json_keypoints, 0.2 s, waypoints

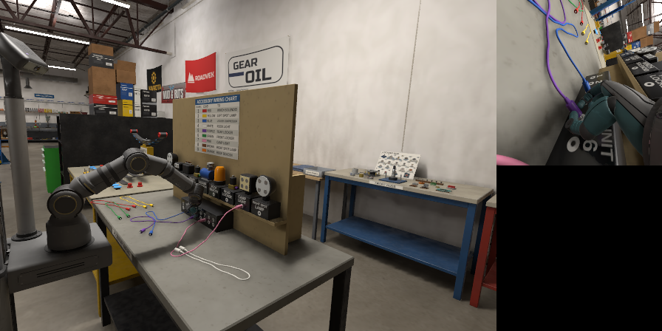R 607 92 906, 37 9 -92, 0 100 10, 4, tips 18 27 91, 15 49 91, 5 37 53. Base. Camera -27 -1086 1383, 63 76 -15, 77 -64 4
{"arm": {"points": [561.9, 81.2, 1016.3, 606.9, 80.4, 904.4, 606.9, 104.2, 906.8], "thumb": [18.0, 26.5, 90.8], "index": [15.3, 48.9, 91.4], "middle": [5.4, 37.4, 52.9]}, "base": [0.0, 0.0, 0.000]}

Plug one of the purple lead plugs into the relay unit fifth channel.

{"arm": {"points": [565.8, 79.9, 1016.4, 611.2, 80.6, 904.9, 611.2, 100.5, 906.8], "thumb": [16.4, 45.2, 79.0], "index": [19.1, 32.4, 80.5], "middle": [5.4, 37.6, 52.6]}, "base": [0.1, 0.0, 0.000]}
